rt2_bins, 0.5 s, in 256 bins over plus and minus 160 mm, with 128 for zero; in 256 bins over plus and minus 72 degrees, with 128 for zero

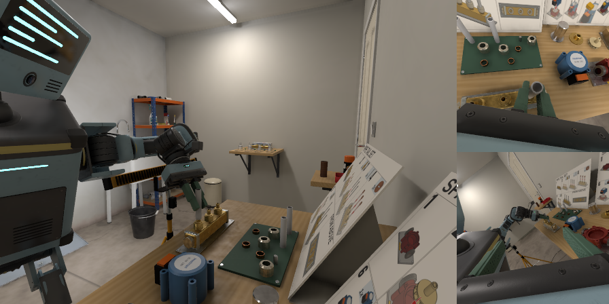R 425 -140 277, 0 100 -7, 92 -3 -39, 110. L 466 340 113, 68 -5 -74, -7 -100 0, 15. Camera 901 -47 324, -65 75 -13, 76 65 0

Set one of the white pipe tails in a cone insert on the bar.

0 128 128 128 128 128 128 0 128 128 122 128 128 128 233
